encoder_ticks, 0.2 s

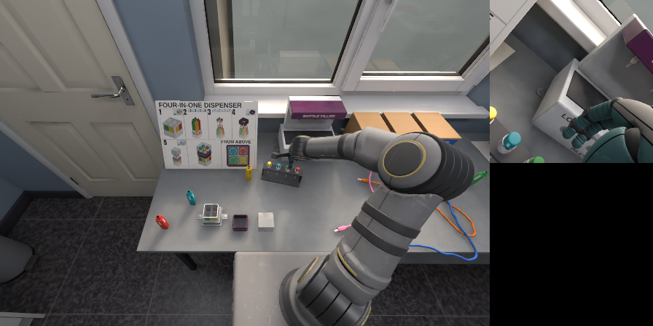R joints 45 36 49 117 -97 28 90, 522 -22 137, -1 0 -100, 97 -24 -1, 48, tips 13 9 104, 20 69 105, 5 70 105. Torso joints 587. Base. Head 0 52. Camera 15 159 772, 62 0 -79, 0 -100 0
2563,2454,2610,3384,946,2366,3074,48,13,9,104,20,69,105,5,70,105,587,0,0,2048,2049,2640

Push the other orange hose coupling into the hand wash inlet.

2526,2497,2590,3362,897,2386,3117,46,13,10,105,20,68,105,5,69,105,587,0,0,2048,2049,2640
